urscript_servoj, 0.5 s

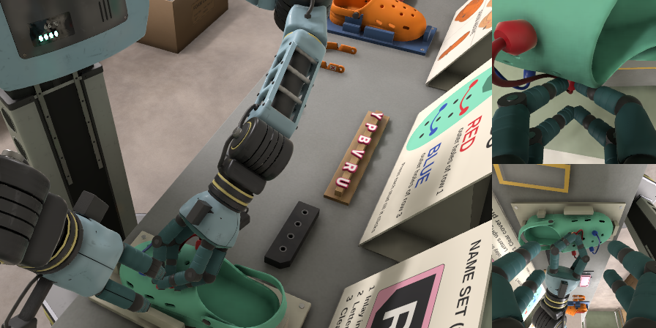R joints 99 45 -94 78 -61 88 12, 520 -187 241, -15 38 -91, -93 -37 0, 70, tips 19 -43 131, 19 43 131, -19 43 131, -19 -42 131. L joints 78 22 -97 82 -63 37 44, 490 -108 115, 0 -76 -65, 100 3 -5, 5, tips 18 8 130, 19 -13 130, -19 -5 130, -19 5 130. Torso joints 702. Base. Camera 853 -295 718, -53 48 -69, 67 74 0
servoj([1.7302, 0.7857, -1.6475, 1.3632, -1.0574, 1.5420, 0.2020]) # right
rq_move(96) # right
set_thumb([0.019, -0.043, 0.131]) # right
set_index([0.019, 0.043, 0.131]) # right
set_middle([-0.019, 0.043, 0.131]) # right
set_ring([-0.019, -0.042, 0.131]) # right
servoj([1.3548, 0.3806, -1.6925, 1.4378, -1.1054, 0.6384, 0.7620]) # left
rq_move(244) # left
set_thumb([0.018, 0.008, 0.130]) # left
set_index([0.019, -0.013, 0.130]) # left
set_middle([-0.019, -0.005, 0.130]) # left
set_ring([-0.019, 0.005, 0.130]) # left
set_torso([0.702])
set_base([0.000, 0.000, 0.0000])

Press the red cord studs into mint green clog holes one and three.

servoj([1.7310, 0.7852, -1.6472, 1.3620, -1.0569, 1.5433, 0.2018]) # right
set_ring([-0.019, -0.043, 0.131]) # right
servoj([1.3671, 0.3764, -1.7019, 1.4431, -1.1140, 0.6388, 0.7842]) # left
rq_move(230) # left
set_thumb([0.017, 0.012, 0.130]) # left
set_index([0.019, -0.017, 0.130]) # left
set_middle([-0.019, -0.009, 0.130]) # left
set_ring([-0.019, 0.010, 0.130]) # left
set_base([0.000, 0.000, 0.0001])
